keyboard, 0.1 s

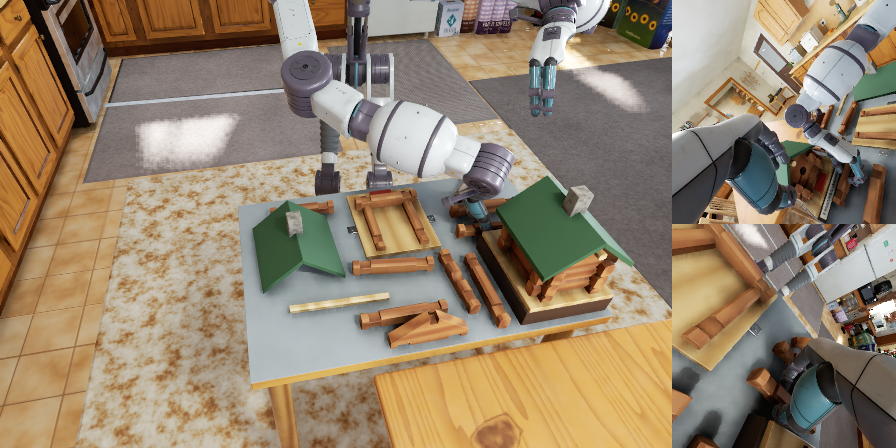R 368 789 812, 40 90 -16, -8 20 98, 20, tips 21 38 153, 30 79 155, 6 79 155. L 455 510 910, 12 94 -32, 42 25 87, 36, tips 21 -29 154, 30 -86 154, 6 -86 154. Base. Camera 823, 0 69 72, 100 0 0

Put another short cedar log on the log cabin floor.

R> a1 r14 x17 thumb 0 4 -2 index -1 -3 -1 middle 0 -1 0
